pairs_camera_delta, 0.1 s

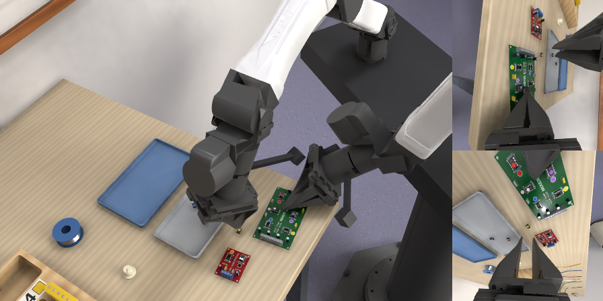R 18 120 852, -22 74 63, 43 66 -62, 20. L 115 103 901, -74 40 54, -65 -62 -44, 0. Camera 771, -10 -65 -76

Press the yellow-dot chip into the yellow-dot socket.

R: position x=-1 y=+0 z=-2 rotation rx=-1.2 ry=-10.9 rz=-14.6 grip=-1 | L: position x=+0 y=+0 z=+0 rotation rx=-0.1 ry=+0.0 rz=-0.1
